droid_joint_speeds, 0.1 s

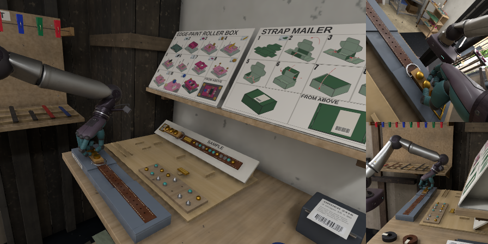R joints -41 45 -43 74 -163 -107 -22, 480 99 35, 0 0 -100, -94 -33 0, 9, tips 17 30 107, 18 64 108, 6 43 74, -10 40 66, -22 39 59. Torso joints 567. Base. Camera 207 -605 402, 69 66 -30, 71 -70 8

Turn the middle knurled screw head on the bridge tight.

[0.22, 0.02, -0.25, 0.12, 1.06, -0.09, 1.55, 1.00, 0.000, 0.041, -0.008, 0.000, -0.030, -0.009, 0.000, -0.008, -0.021, 0.000, 0.000, -0.019, 0.009, 0.000, -0.021, 0.000, 0.000, 0.000, 0.00]
